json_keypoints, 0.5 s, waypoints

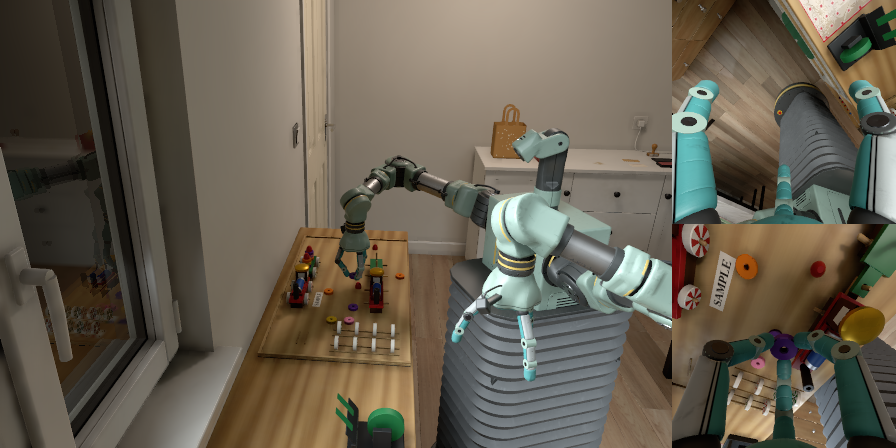R 420 -351 893, 1 0 -100, -92 39 -1, 26, tips 0 -21 146, 18 10 146, -18 11 146. L 364 399 1131, 0 0 -100, 85 -52 0, 142, tips 0 82 147, 71 -41 147, -71 -41 147. Base. Camera 849 1094 1697, -23 -89 -39, -97 25 0
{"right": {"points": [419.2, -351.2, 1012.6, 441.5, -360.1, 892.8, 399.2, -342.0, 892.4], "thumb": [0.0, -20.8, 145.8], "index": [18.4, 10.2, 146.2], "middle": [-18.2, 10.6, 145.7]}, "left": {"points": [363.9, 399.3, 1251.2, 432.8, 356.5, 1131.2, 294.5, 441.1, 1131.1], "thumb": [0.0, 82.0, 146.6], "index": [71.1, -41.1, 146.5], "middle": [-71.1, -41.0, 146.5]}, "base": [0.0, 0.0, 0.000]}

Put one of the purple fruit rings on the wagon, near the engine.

{"right": {"points": [317.9, -459.1, 1043.3, 332.2, -466.2, 923.4, 303.4, -453.5, 923.3], "thumb": [0.0, -10.6, 141.4], "index": [5.0, 3.0, 139.8], "middle": [-6.1, 3.2, 139.6]}, "left": {"points": [363.5, 398.7, 1251.5, 432.5, 356.0, 1131.5, 294.2, 440.6, 1131.5]}}
